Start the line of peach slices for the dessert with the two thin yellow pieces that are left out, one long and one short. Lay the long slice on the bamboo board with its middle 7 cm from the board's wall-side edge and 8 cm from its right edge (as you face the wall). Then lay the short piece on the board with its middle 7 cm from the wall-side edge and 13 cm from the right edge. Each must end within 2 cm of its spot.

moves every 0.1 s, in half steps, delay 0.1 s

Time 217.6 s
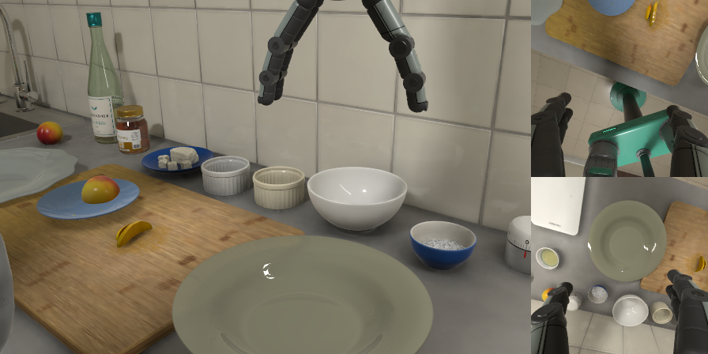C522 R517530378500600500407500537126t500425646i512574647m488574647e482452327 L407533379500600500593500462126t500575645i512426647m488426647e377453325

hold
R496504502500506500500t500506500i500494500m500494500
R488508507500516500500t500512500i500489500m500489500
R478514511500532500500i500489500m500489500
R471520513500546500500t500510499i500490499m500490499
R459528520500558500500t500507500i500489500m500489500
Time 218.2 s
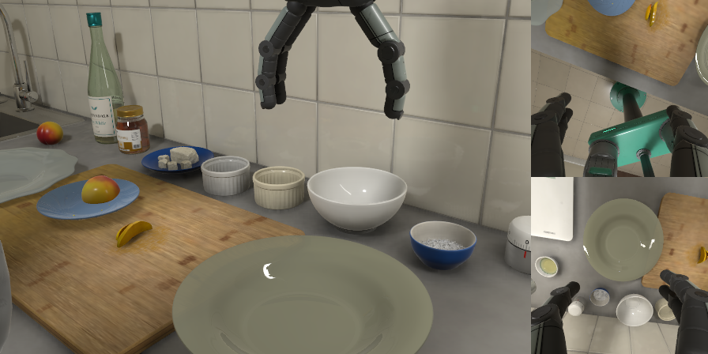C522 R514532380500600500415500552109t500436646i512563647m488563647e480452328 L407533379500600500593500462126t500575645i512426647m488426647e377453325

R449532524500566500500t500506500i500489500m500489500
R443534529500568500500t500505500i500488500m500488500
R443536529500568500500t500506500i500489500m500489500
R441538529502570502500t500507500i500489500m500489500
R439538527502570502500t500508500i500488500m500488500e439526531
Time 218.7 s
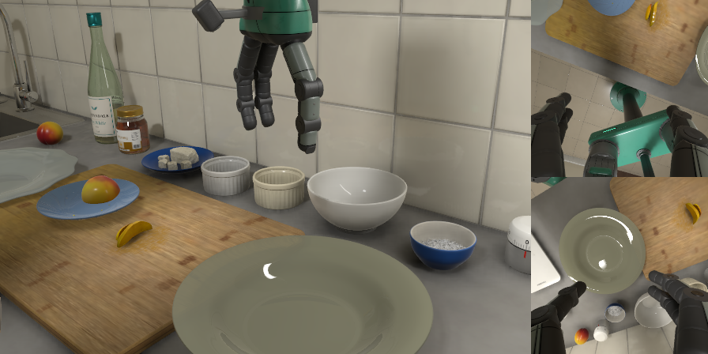C522 R501541386501600499458501591084t500446646i512546647m488546647e467456335 L407533379500600500593500462126t500575645i512426647m488426647e377453325

R439538529500570500500t500509500i500488500m500488500
R441538529500568500500t500509500i500488500m500488500
R441538529502568500500t500509500i500488500m500488500
R441538529502570500500t500509500i500488500m500488500
R441538531500570502500t500511500i500487500m500487500
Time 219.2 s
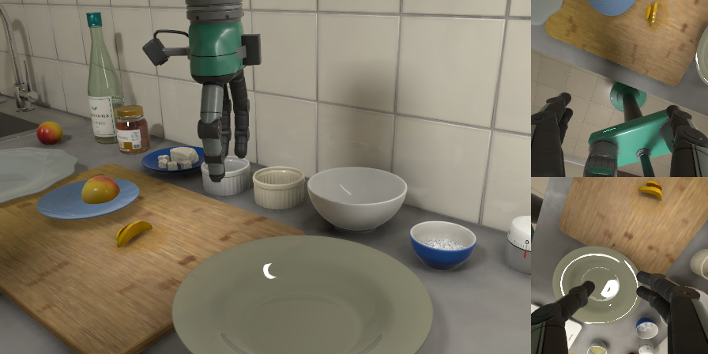C522 R485551394501600500519500598054t500458646i512530647m488530647e452464343 L407533379500600500593500462126t500575645i512426647m488426647e377453325

R439538531500570502500t500512500i500488500m500488500
R439538529502570502500t500512500i500494500m500494500
R441538529502570500500t500513500i500495500m500495500
R441538529500570500500t500513500
R441538529500568500500t500504499i500494499m500494499e455544520
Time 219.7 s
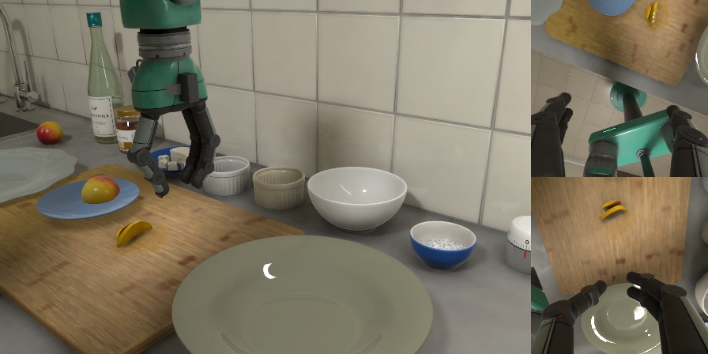C522 R469561402500600500574500567025t500476646i512517647m488517647e439473349 L407533379500600500593500462126t500575645i512426647m488426647e377453325

R441538529502568502500t500513495i500488496m500488496e457544516
R441538529502570502500t500502499i500499499m500499499
R441536529500570500500t500502501i500503501m500503501e473526515
R445536527500568500500i500506502m500506502e479520515
R453532524502566500500e483518513
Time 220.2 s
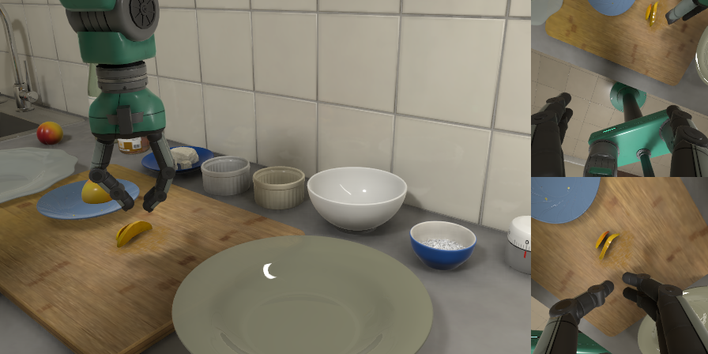C522 R454571409501600499599499512013t500483645i512513646m488513646e428484354 L407533379500600500593500462126t500575645i512426647m488426647e377453325

R461526520502564500500e488510511
R471518513502552502500
R480514507500538502500
R490508504500522500500
hold
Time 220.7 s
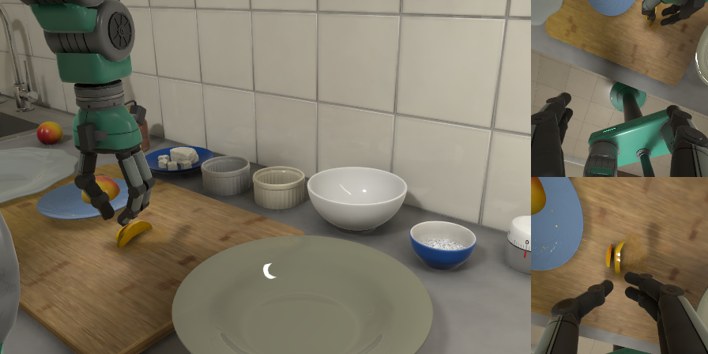C522 R446577413500600500594500467015t500483646i512515647m488515647e425487357 L407533379500600500593500462126t500575645i512426647m488426647e377453325

hold
hold
hold
R500510500
R500524500
R498536500
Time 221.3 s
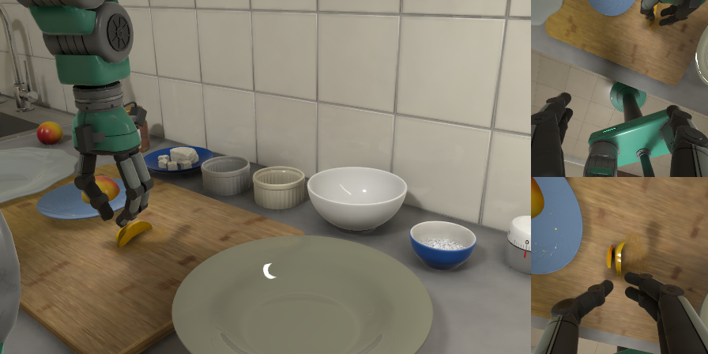C522 R445578413500600500594500465015t500483646i512515647m488515647e425488357 L407533379500600500593500462126t500575645i512426647m488426647e377453325

R500540502
R508532504502496500500e509504512
R516520503500490500500e519492513
R518512503500482500500
R522504509500476500500
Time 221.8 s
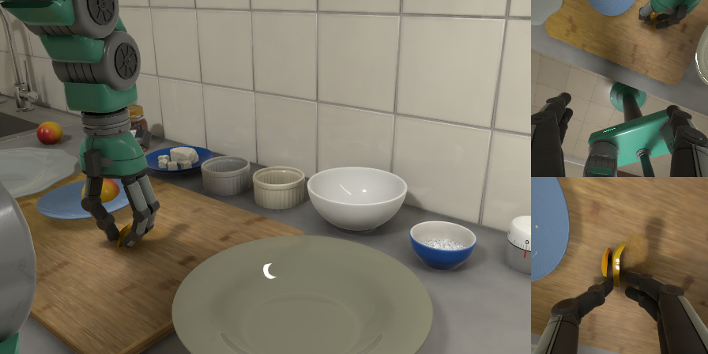C522 R447586414500600500595500468015t500483646i512515647m488515647e426490360 L407533379500600500593500462126t500575645i512426647m488426647e377453325

R521500513500474500500
R517498515500474500500
R513498515502480500500
R513498513502486500500
R508500510
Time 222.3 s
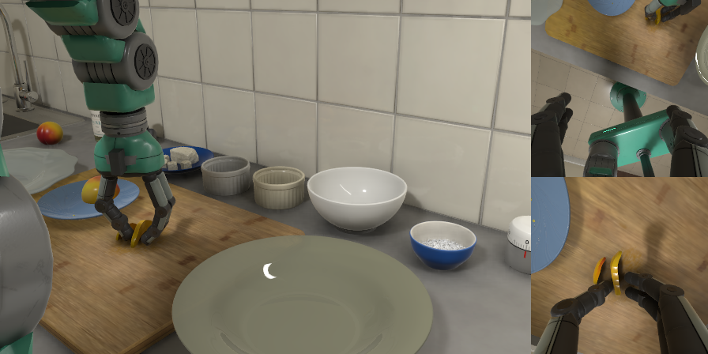C522 R451586417500600500599500489015t500483646i512515647m488515647e432489364 L406533379500600500593500462126t500575645i512426647m488426647e377453325

R502500504
hold
hold
hold
Rt500503500i500497500m500497500
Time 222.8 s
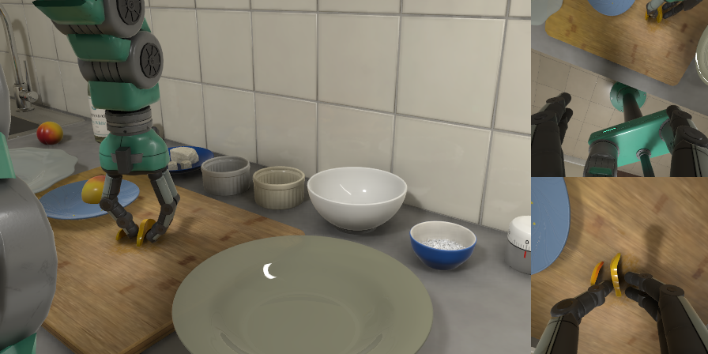C522 R453586418500600500600500492015t500483646i512515647m488515647e433489365 L407533379500600500593500462126t500575645i512426647m488426647e377453325

Rt500506500i500495500m500495500
Ri500495500m500495500
Rt500502499i500498499m500498499
Rt500502499i500498499m500498499
Rt500502499m500498499
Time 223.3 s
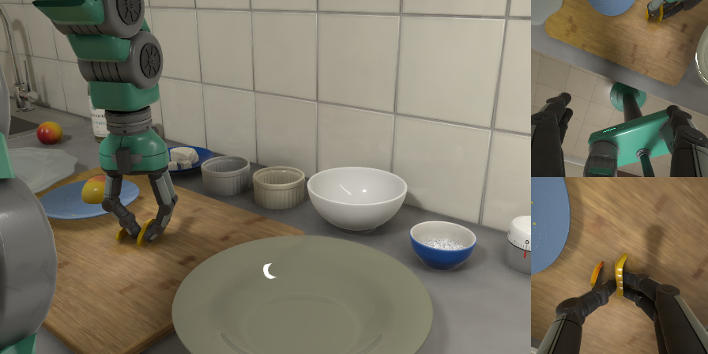C522 R453586418500600500600500492006t500488646i512511647m488511647e433489365 L407533379500600500593500462126t500575645i512426647m488426647e377453325

Ri500498500
hold
hold
hold
R500498500
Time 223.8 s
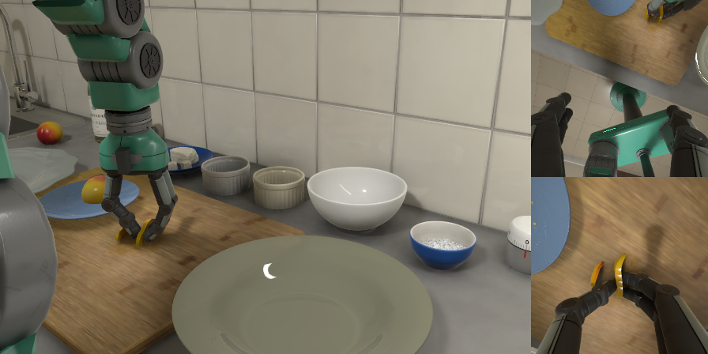C522 R453586418500600500600500492005t500488645i512510647m488510646e433489365 L407533379500600500593500462126t500575645i512426647m488426647e377453325

R502488500
R504478500
R504474500
R504476500
R504486498
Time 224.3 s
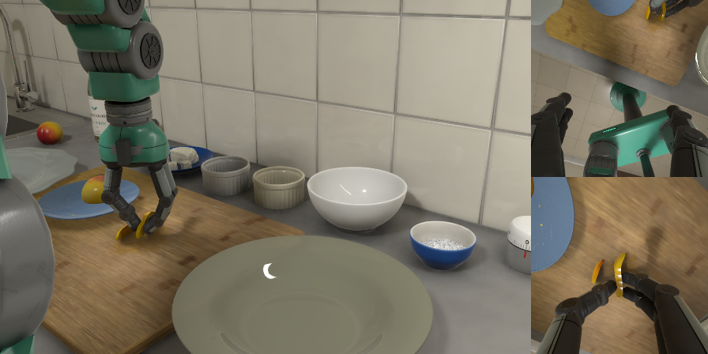C522 R453583418500600500600500492005t500488645i512510647m488510646e433487364 L407533379500600500593500462126t500575645i512426647m488426647e377453325

hold
hold
hold
R512498501500502500500
R528498501500508500500
R548498500500516500500
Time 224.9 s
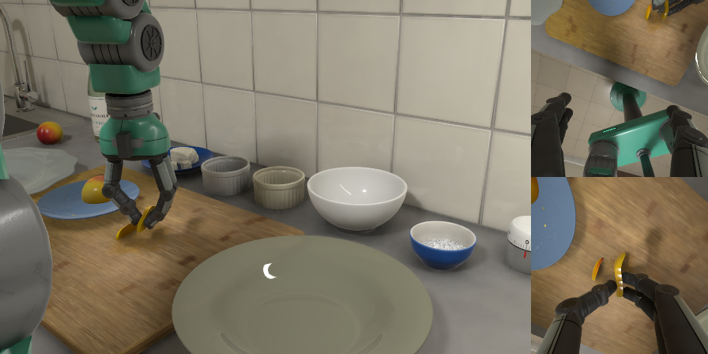C522 R454581418500600500600500491005t500488645i512510647m488510646e434486363 L407533379500600500593500462126t500575645i512426647m488426647e377453325

R562498499500522500500
R578498500500526500500
R586498500500528498500
R588500500500528498500
R582504500500526500500
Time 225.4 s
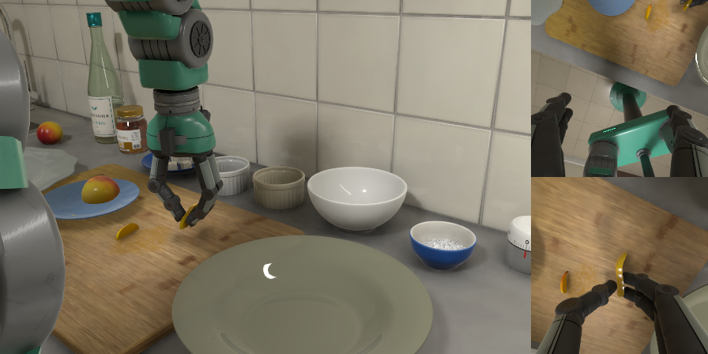C522 R471580418500600500596500472005t500488645i512510647m488510646e446485366 L407533379500600500593500462126t500575645i512426647m488426647e377453325

R562516501500520500500
R540528500500512500500
R520530499500506498500
R508524500
R500512500
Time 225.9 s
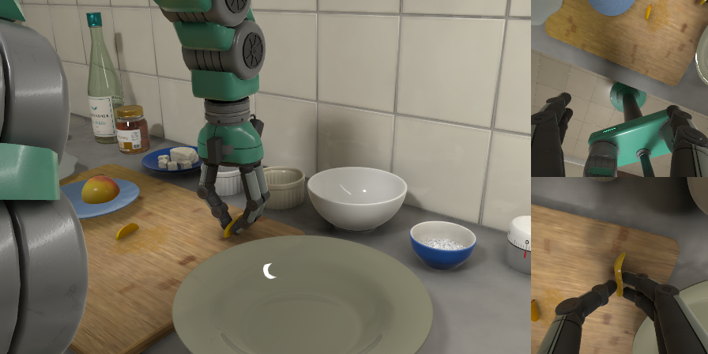C522 R486585418500600500591500458005t500488645i512510647m488510646e457487369 L407533379500600500593500462126t500575645i512426647m488426647e377453325

hold
hold
Rm500499500
Rt500501500i500501500m500501500
Rt500498500i500503500m500503500
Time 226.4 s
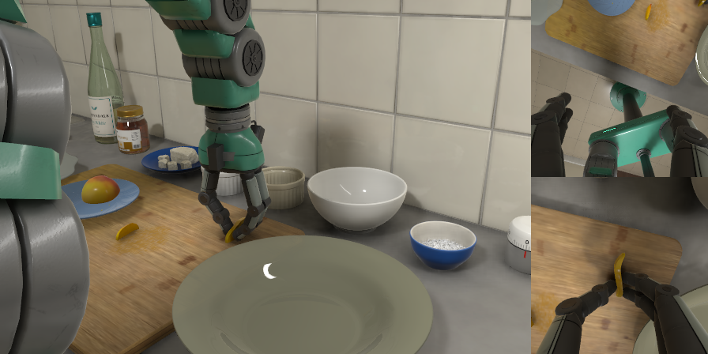C522 R486586418500600500590500457005t500488645i512510647m488510646e456488370 L407533379500600500593500462126t500575645i512426647m488426647e377453325

Rt500496500i500505500m500505500
Rt500495500
Rt500497500
R500498500
R500484500i500501500
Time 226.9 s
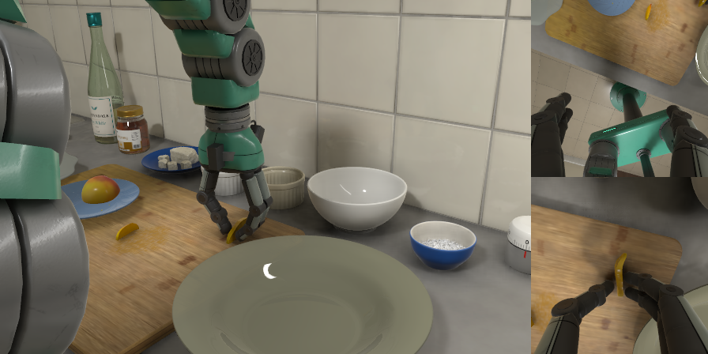C522 R486586418500600500590500457014t500484645i512515647m488515646e456488370 L407533379500600500593500462126t500575645i512426647m488426647e377453325

R496468500
R476458501e479486487
R452458504
R422474506500502500500
R398494507
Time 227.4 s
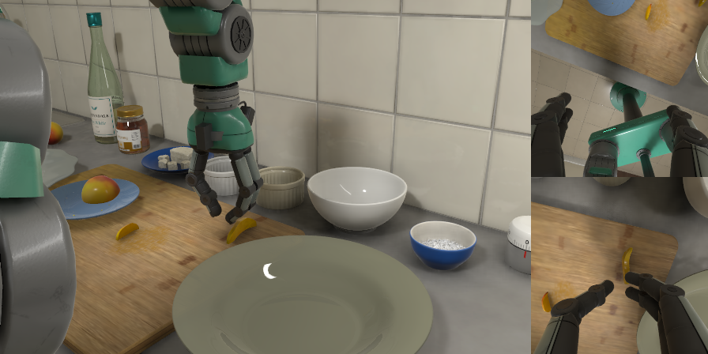C522 R481578418501600500590500457015t500484645i512515647m488515646e452485367 L407533379500600500593500462126t500575645i512426647m488426647e377453325

R388504509500506502500
R390504509500508502500
R398504509500510500500
R410504508500508500500
R434502507500506502500
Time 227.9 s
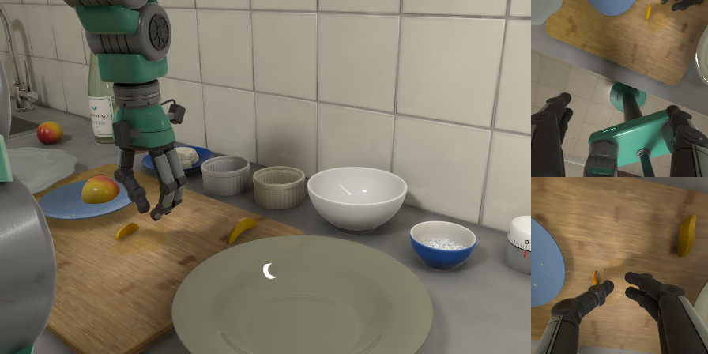C522 R454578420501600500588499452015t500484645i512515647m488515646e434487364 L407533379500600500593500462126t500575645i512426647m488426647e377453325

R460502504500504502500
R480502501
hold
hold
hold
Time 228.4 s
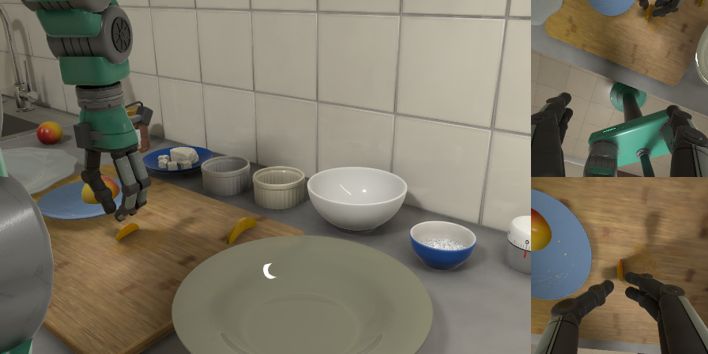C522 R443579421500600500586500450015t500484645i512515647m488515646e428488363 L407533379500600500593500462126t500575645i512426647m488426647e377453325

hold
R502510502500502500500
R502520504
R502528506
R502530508
R502526506
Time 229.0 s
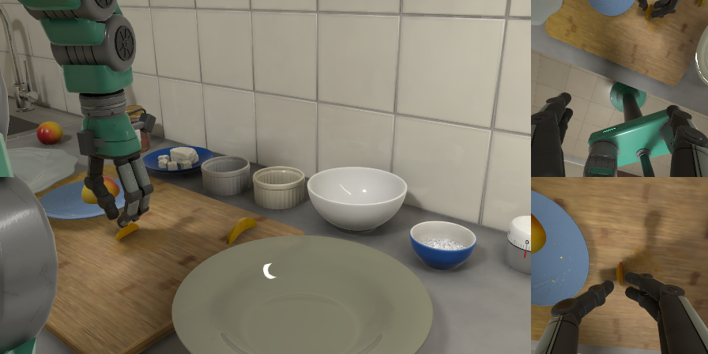C522 R444582422500600500586500449015t500484645i512515647m488515646e429489365 L407533379500600500593500462126t500575645i512426647m488426647e377453325

R500522504
R500512502
hold
R500500500
hold
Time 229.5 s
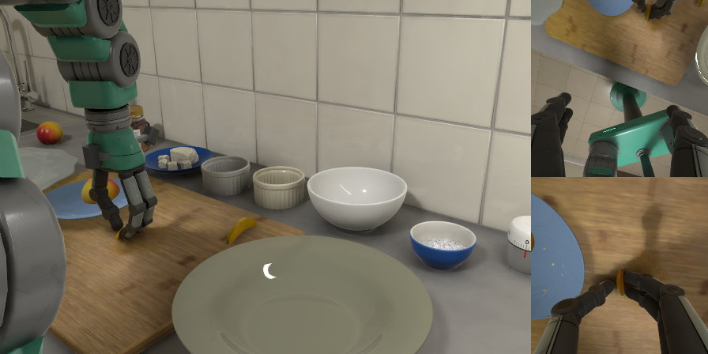C522 R444587423500600500586500449015t500484645i512515647m488515646e429492367 L407533379500600500593500462126t500575645i512426647m488426647e377453325

Rt500503500i500497500m500498500
Rt500505500i500495500m500496500
Ri500495500
Rt500504500i500496500m500496500
Rt500503499i500498499m500498499
Rt500501500i500499500m500499500
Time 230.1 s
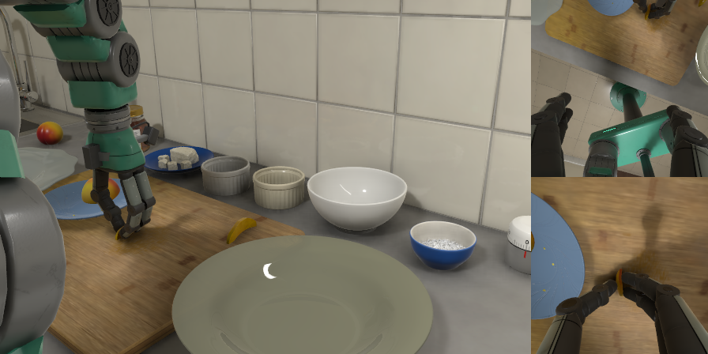C522 R444587423500600500586500449005t500489645i512511647m488511646e429492366 L407533379500600500593500462126t500575645i512426647m488426647e377453325

Rt500502499i500498499
Rt500502499m500499500
hold
hold
R500488500
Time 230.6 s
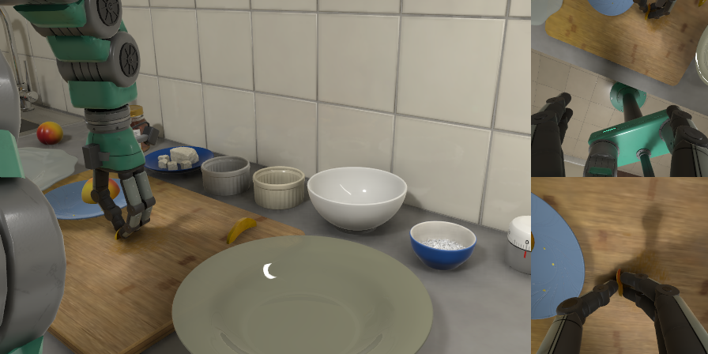C522 R444587423500600500586500449003t500490645i512510646m488511646e429492366 L407533379500600500593500462126t500575645i512426647m488426647e377453325

R500478500
R500476500e502494494
R500480500
R502488500
hold
